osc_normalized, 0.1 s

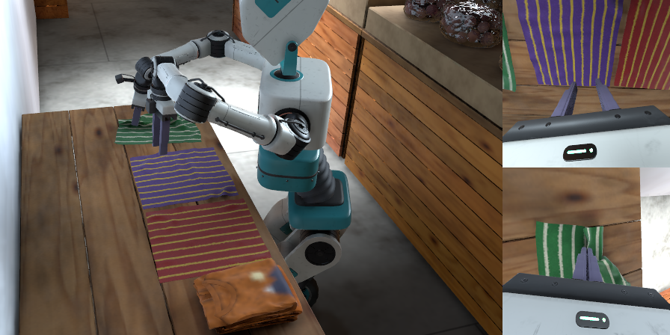R 609 -249 836, 26 -24 -94, 6 -96 27, 2. L 440 110 951, 6 5 -100, -54 84 0, 46. Base. Camera 99 1638 1864, 3 -85 -53, -100 -7 6

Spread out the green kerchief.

[-0.003, 0.013, -0.023, 0.083, 0.044, 0.011, 0.98, 0.000, 0.000, 0.000, 0.000, 0.000, 0.000, 0.28, 0.000, 0.000, 0.000]
